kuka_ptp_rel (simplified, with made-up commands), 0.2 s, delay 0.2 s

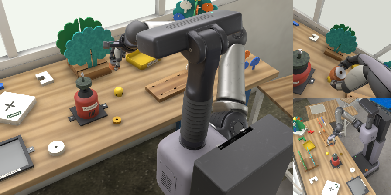R joints 140 38 70 107 -87 -77 94, 492 -44 196, 10 24 -96, 93 -37 0, 32, tips 13 17 104, 20 62 105, 5 61 105, -8 35 48. Torso joints 604. Base. Camera -339 426 853, 61 -45 -65, -59 -81 0

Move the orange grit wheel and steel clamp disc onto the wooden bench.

PTP_REL {A1 -3.46, A2 1.51, A3 -2.95, A4 4.75, A5 -6.34, A6 1.21, A7 7.47}
GRIP(17.4)
